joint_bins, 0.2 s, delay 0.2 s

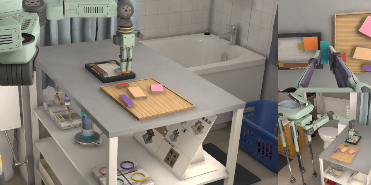R joints -69 107 90 90 73 90 -19, 733 209 71, 1 0 -100, -4 -100 0, 23. Torso joints 612. Base. Camera -121 -1435 745, 45 80 -39, 88 -48 4

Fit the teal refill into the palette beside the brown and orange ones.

120 127 128 133 128 126 129 40 128 128 128 128
